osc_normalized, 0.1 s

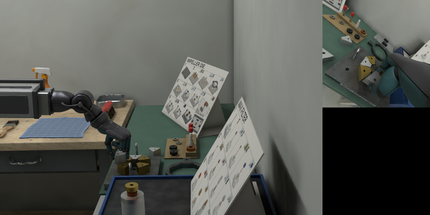R 562 -329 974, 0 -1 -100, 80 -60 1, 13, tips 15 22 122, 15 67 123, 7 33 70, -8 29 64, -17 31 56. Base. Camera -108 -1662 1573, 51 81 -28, 84 -54 -4

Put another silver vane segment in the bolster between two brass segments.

[0.003, -0.001, -0.011, 0.000, 0.000, 0.000, 1.00, 0.000, 0.000, 0.000, 0.000, 0.000, 0.000, 0.000, 0.000, 0.000, 0.000, 0.000, 0.000, 0.000, 0.000, 0.000, 0.000, 0.000, 0.000]
